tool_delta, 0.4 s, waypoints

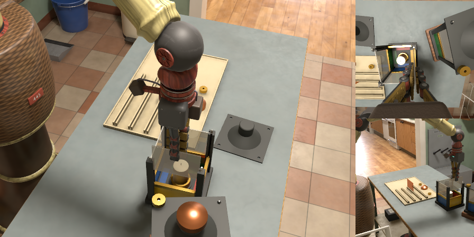R 10 661 531, 0 100 0, -26 0 -97, 2. Base. Camera 881, 2 72 69, 100 -2 0

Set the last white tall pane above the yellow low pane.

R500500547500500500498 B500500500
